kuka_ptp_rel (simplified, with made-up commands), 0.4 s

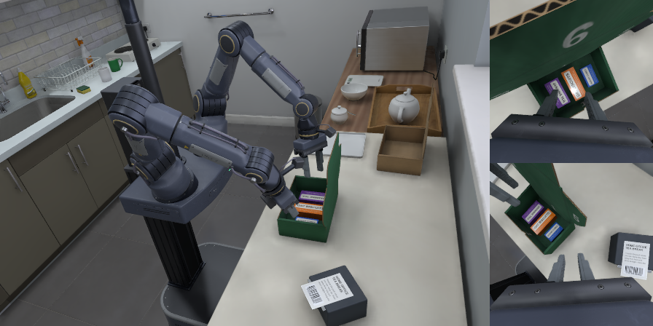R joints 24 28 21 100 -10 43 -50, 505 -213 214, 19 36 -91, 76 -64 -9, 24. L joints -40 48 -32 93 20 41 -28, 514 29 179, 13 -20 -97, -51 -86 11, 52. Torso joints 579. Base. Camera 764 -940 899, -38 74 -55, 92 37 -14

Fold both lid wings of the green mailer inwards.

R: PTP_REL {A1 3.92, A2 6.22, A3 7.85, A4 -10.87, A5 0.02, A6 10.16, A7 -14.20}
L: PTP_REL {A1 9.17, A2 -11.65, A3 5.32, A4 1.66, A5 -2.39, A6 5.10, A7 -20.19}
